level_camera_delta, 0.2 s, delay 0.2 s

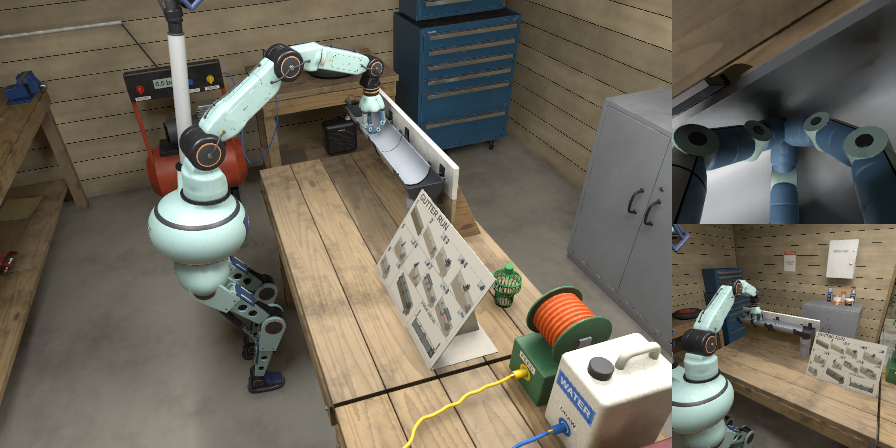R 86 859 1808, 1 100 1, 70 -1 71, 0, tips 0 -6 143, 5 3 143, -5 3 143. Base. Camera 1068, -4 58 81, 100 6 0

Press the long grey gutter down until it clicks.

R502471501500500501537t500525483i469482469m532481468 B500500500
